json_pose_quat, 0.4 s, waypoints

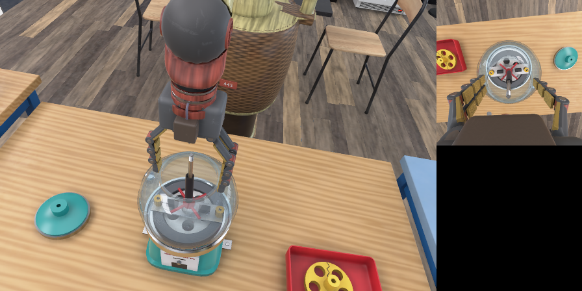R 715 34 972, 0 0 -100, 6 -100 0, 110. Base. Camera 1051 134 1422, -68 -11 -73, -26 96 9
{"arm": {"position": [0.715, 0.034, 0.972], "rotation": [0.001, 0.999, 0.032, 0.001], "gripper": 0.110}, "base": [0.000, 0.000, 0.000]}

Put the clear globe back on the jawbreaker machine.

{"arm": {"position": [0.716, 0.034, 0.972], "rotation": [0.000, 0.999, 0.032, 0.001], "gripper": 0.126}}
